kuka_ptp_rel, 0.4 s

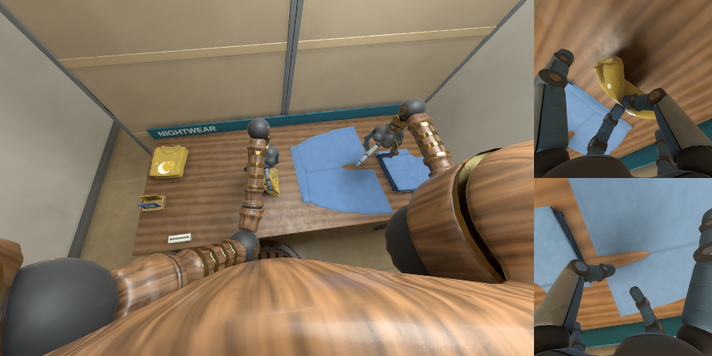R joints 88 53 -83 90 52 -96 -33, 547 -657 188, 0 0 -100, 87 49 0, 45, tips 0 -33 179, 146 0 157, 0 32 179, -146 0 158. L joints -73 23 52 103 -14 -115 -75, 544 -84 190, 0 -10 -100, 4 99 -10, 0, tips 0 12 174, 116 0 177, 0 -7 173, -116 0 177. Torso joints 545. Base. Camera 98 -15 969, 44 -7 -89, -16 -99 0

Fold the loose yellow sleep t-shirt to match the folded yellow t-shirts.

R: PTP_REL {A1 -0.02, A2 -0.03, A3 -0.04, A4 0.02, A5 -0.05, A6 0.01, A7 0.05}
R: GRIP(46.0)
L: PTP_REL {A1 -6.88, A2 7.47, A3 10.65, A4 1.16, A5 -11.60, A6 -0.21, A7 -8.20}
L: GRIP(0.0)
